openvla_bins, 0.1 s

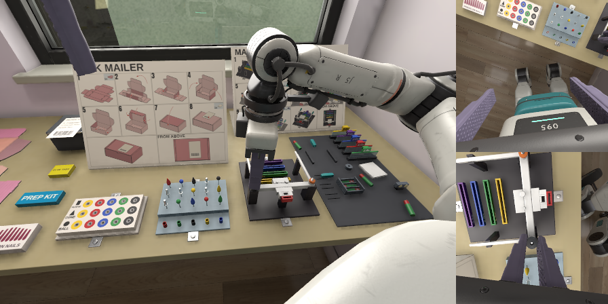R 61 62 448, 0 76 64, -16 64 -75, 18. L -151 -38 93, 0 76 64, 84 -35 42, 128. Base. Head -33 40. Camera 417, 0 -77 -64

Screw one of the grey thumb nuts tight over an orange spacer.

128 128 128 128 161 156 0 128 128 128 128 128 128 255 128 128 128 128 128
